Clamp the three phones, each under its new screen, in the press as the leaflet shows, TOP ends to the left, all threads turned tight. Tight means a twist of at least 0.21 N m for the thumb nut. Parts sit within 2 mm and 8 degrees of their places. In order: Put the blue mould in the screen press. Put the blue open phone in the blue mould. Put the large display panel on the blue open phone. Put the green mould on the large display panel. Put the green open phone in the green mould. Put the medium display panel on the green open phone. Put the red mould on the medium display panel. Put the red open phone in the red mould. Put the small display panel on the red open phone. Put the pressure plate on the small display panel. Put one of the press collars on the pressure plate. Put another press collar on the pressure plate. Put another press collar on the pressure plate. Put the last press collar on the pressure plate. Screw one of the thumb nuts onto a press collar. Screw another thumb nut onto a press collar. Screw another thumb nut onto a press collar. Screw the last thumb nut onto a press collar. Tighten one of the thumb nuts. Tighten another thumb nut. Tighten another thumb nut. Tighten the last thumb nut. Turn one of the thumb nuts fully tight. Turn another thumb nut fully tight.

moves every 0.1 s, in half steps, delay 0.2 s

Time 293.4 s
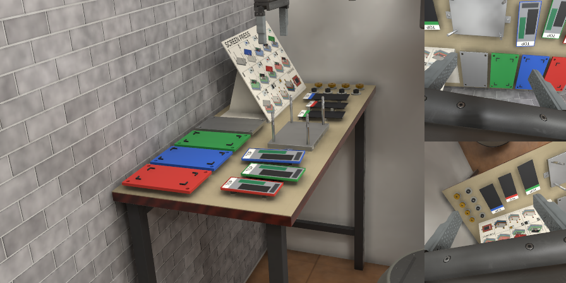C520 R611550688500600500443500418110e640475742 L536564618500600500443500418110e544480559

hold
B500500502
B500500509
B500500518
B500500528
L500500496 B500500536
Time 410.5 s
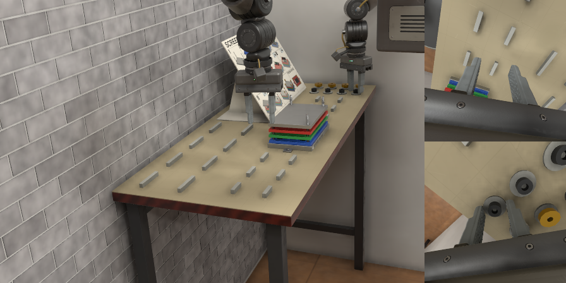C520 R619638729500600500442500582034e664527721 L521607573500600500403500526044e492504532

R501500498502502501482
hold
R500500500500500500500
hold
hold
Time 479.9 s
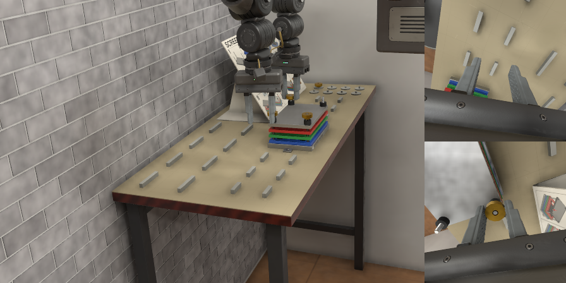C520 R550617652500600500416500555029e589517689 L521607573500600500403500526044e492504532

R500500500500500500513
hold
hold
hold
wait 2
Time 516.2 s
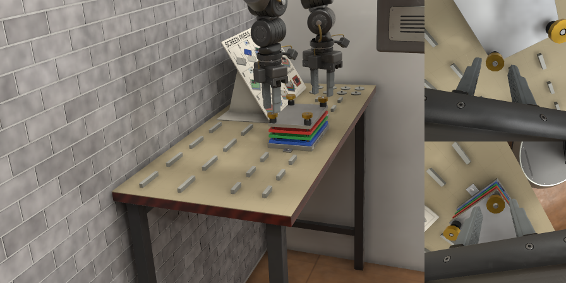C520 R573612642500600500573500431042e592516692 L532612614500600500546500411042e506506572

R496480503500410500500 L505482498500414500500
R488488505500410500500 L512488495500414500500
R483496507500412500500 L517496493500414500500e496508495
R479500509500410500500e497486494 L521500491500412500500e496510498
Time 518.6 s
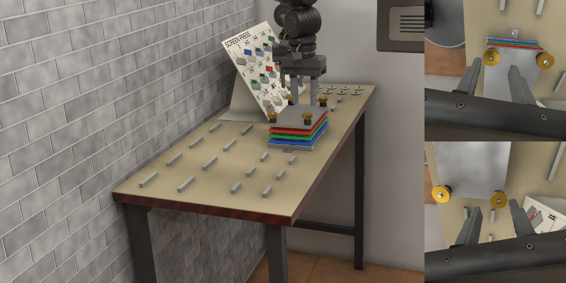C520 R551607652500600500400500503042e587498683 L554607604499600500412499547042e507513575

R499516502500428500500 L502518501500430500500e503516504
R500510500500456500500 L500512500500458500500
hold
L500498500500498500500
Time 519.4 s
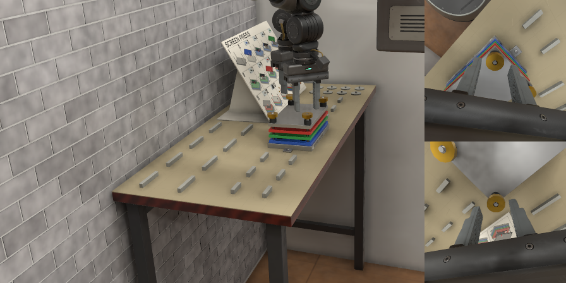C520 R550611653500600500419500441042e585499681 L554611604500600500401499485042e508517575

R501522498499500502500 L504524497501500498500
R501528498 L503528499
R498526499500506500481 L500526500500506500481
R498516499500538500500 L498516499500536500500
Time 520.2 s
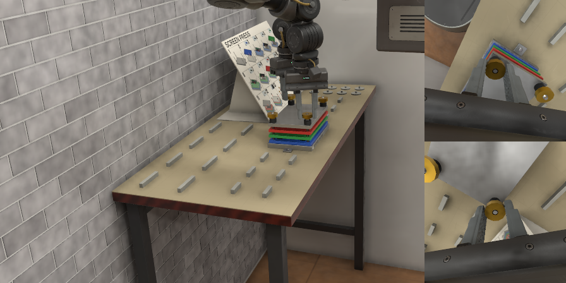C520 R550617653500600500404500473029e585505683 L555617603500600500402500520028e508522575

R500500500500626500500e509526514 L500500500500626500494
R500500500502626501500 L500500500500626500500
R500500500502626501500 L500500500500626500500e503484506
R498500499500626500500 L500500500500626500500
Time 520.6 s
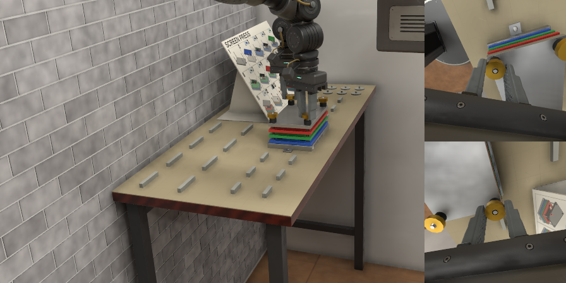C520 R550617653500600500417500556029e587511686 L555617603500600499452501588027e508519577

R498500499500624500500 L500500500500626500500e503480506
R498500499502624501500 L500500500500624500500
R498500499502626501500 L500500500500626500500
R500500500500624500500e505524507 L500500500501624498500
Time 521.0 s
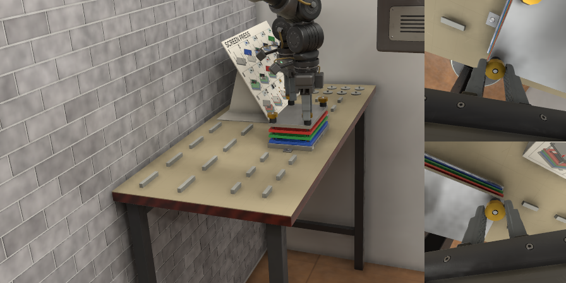C520 R550617652501600500492500600029e588517688 L555617603500600499539501592027e509516578

R500500500500626500500 L500500500500626500500e507484508
R500500500502622501500 L500500500500624500500
R499500502502624501500e502504501 L500500500500626500500
R499500502500626500500e500504500 L500500500500626500500
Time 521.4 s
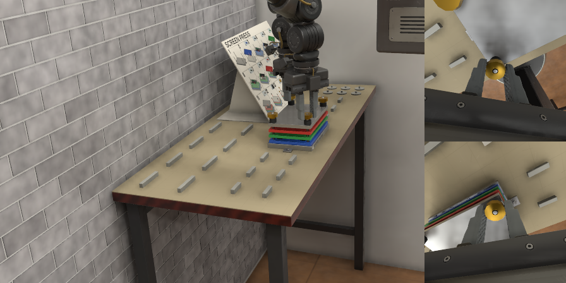C520 R550617652501600500573500569029e590522690 L555617603500600500596500527027e511513579

R499500502500624500500e498492499 L500500500500624500500
R499502502500624500500 L500500500500624500500
R500502500500626500500e500498500 L500500500500624500500e510484507
R500502500500626500500 L500500500500626500500
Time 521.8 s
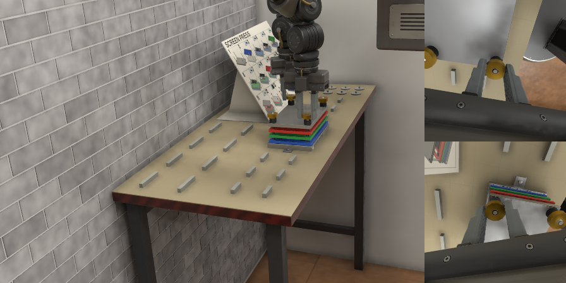C520 R550617652500600500599500487029e590523690 L555617603500600500582500442027e512510581

R500502500500624500500e498498499 L500500500500624500500
R500502500500626500500e500496500 L500500500500626500500
R502502501500622500500 L500500500500622500500
R502502501500612500500e498502499 L500500500500614500500
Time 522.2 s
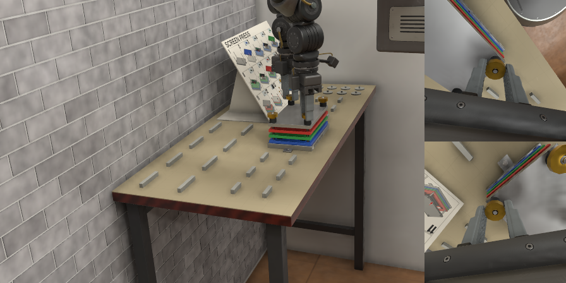C520 R550617652500600500551500414029e590523690 L555617603500600500506500400027e513507582

R502502501500594500500 L500500500500594500500
R500502500500558500500e500498500 L500500500500558500500
L500500500500522500500
R500500500500504500500 L500500500500504500500
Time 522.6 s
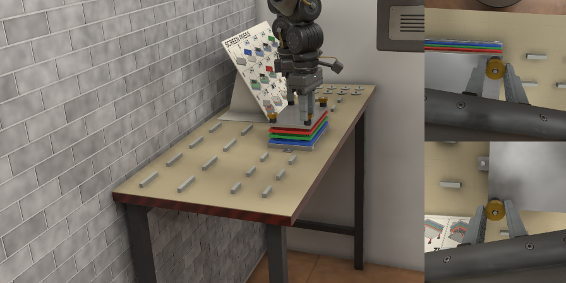C520 R550617652500600500480500402029e590523690 L555617603500600500437500422027e514505583

hold
hold
R500500500500462500512 L500500500500462500513
R500500500500422500500 L500500500500424500500e498504499
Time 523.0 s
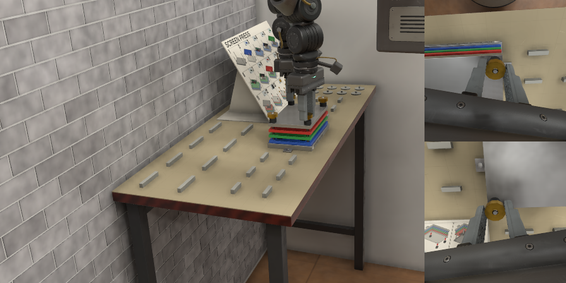C520 R550617652500600500476500403029e590523690 L555617603500600500434500425027e515505583

R501500498500394500500 L500500500500396500500
R503500499500382500500e490474493 L500500500500382500500
R500500500500378500500 L500500500500376500500
R500500500500376500500 L500500500500376500500
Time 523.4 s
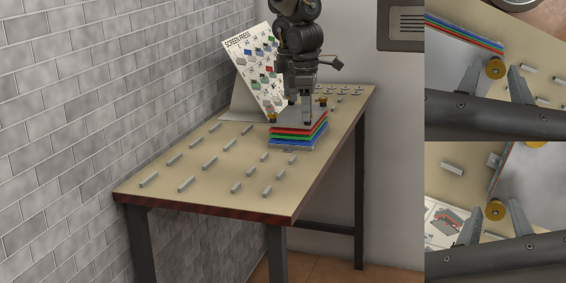C520 R550617652500600499531499405041e590521690 L555617603500600500484500401040e514506583

R500500500500376500500e489470487 L500500500500376500500e496512495
R500500500500376500500 L500500500500376500500
R500498500500376500500 L501500498500376500500
R500498500500376500500e489470483 L501500498500376500500
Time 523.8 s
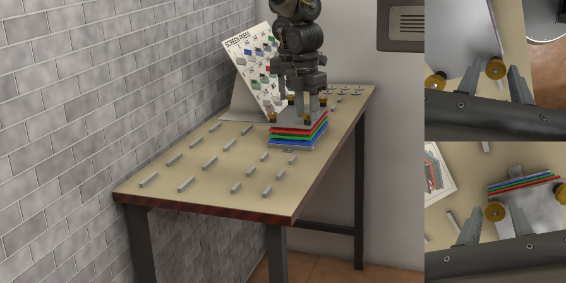C520 R550617652501600500594499465041e588515688 L554617603500600500567500426040e512509581

R500500500500376500500 L500500500500376500500
R500500500500376500500e494482490 L500500500500376500500e496512495
R503500499500376500500 L500500500500374500500
R500498500499376502500e500498500 L500500500500376500500
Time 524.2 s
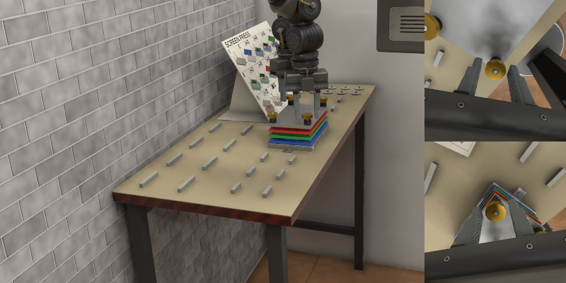C520 R550617652501600500586499551041e585509684 L555617603500600500600500505040e511513579

R500500500499374502500e503500504 L500500500500374500500
R500500500500376500500e503506504 L502500501500376500500
R500500500500376500500 L502500501500378500500
R500498500500378500500e500502500 L501498498498378499500e498510499
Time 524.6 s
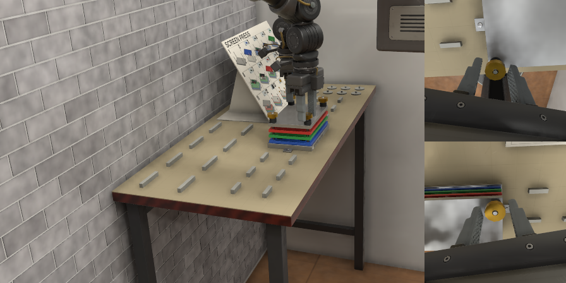C520 R550617652500600500514500599041e585508684 L554617603500600500558500582040e509515578

R500500500500376500500 L501500498498376499500
R500502500500376500500e501506503 L500500500500374500500
R500500500500376500500 L500500500500376500500
R500500500500376500500e503504504 L500500500500376500500e497508496
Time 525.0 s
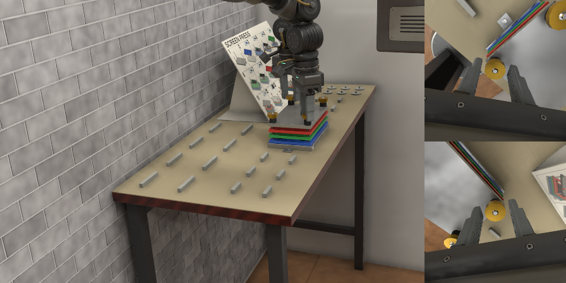C520 R550617653500600500432500573041e585507684 L555617603500600500474500596040e509518577

R500498500500374500500 L501502498500376500500
R500500500500378500500 L500500500500378500500
R500498500500388500500 L500498500500388500500
R501500498500412500482 L500500500498412499483
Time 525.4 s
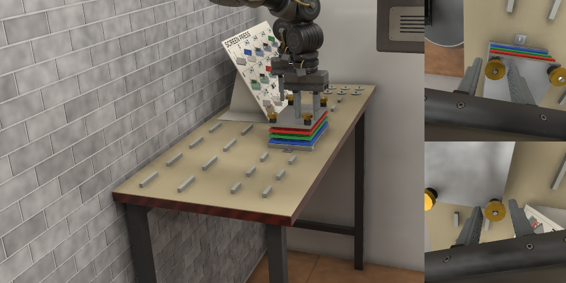C520 R550617653500600500400500492041e585507684 L555617603500600500408500540040e508521576

R500498500500480500500 L501500498498480499500
R500500500500552500500 L500500500500552500500e503492504
R500500500500598500500 L500500500502598501500
R500500500500618500500 L500500500500618500500
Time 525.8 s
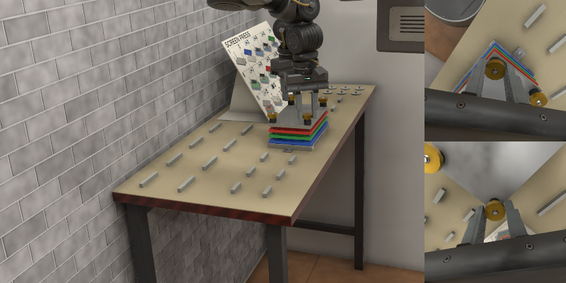C520 R550617652500600500410500456029e584504682 L555617603501600500400501503028e507523575

R500500500500624500500 L500500500500624500493e508480511
R500500500500624500490 L502500501500624500504
R500500500499626502500 L502500501500626500500
R500500500499624502500e508522511 L502500501500624500500
